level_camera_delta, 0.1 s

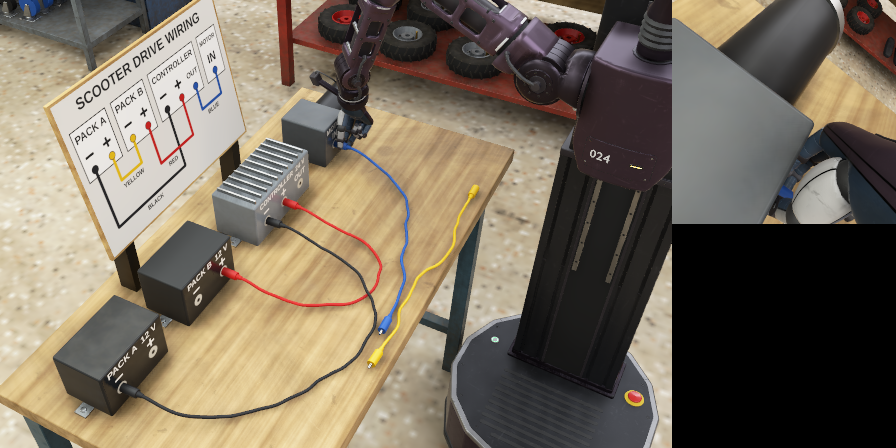R 10 1028 1361, -30 88 -36, 46 46 76, 9, tips 11 29 103, 18 51 105, 6 51 105, -9 36 47, -18 35 42. Base. Camera 1072, 0 68 73, 100 0 0

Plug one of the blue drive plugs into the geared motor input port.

R502499499500500500491t501511496i500494498m499495498r500499500l500500500 B500500500
